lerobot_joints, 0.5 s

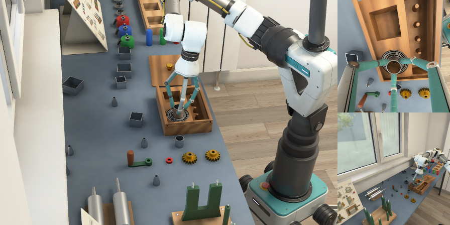R joints -36 119 61 125 -78 79 125, 466 -200 74, 18 3 -98, -41 91 -5, 33, tips 0 -22 199, 20 12 199, -20 12 199. Torso joints 191. Base. Camera 1342 974 1287, -44 -62 -64, -83 56 3
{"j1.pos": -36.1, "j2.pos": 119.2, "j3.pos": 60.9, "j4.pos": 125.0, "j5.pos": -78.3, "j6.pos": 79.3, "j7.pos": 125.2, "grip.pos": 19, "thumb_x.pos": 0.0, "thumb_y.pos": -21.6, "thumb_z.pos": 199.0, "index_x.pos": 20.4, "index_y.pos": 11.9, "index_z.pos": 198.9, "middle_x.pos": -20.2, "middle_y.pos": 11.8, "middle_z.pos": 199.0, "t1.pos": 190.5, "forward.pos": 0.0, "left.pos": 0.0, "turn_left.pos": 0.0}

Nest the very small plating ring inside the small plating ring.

{"j1.pos": -39.3, "j2.pos": 128.1, "j3.pos": 59.9, "j4.pos": 119.5, "j5.pos": -76.6, "j6.pos": 82.9, "j7.pos": 125.8, "grip.pos": 11, "thumb_x.pos": 0.0, "thumb_y.pos": -12.0, "thumb_z.pos": 196.7, "index_x.pos": 7.5, "index_y.pos": 3.8, "index_z.pos": 194.9, "middle_x.pos": -7.3, "middle_y.pos": 4.0, "middle_z.pos": 195.0, "t1.pos": 190.8, "forward.pos": 0.0, "left.pos": -0.1, "turn_left.pos": 0.0}
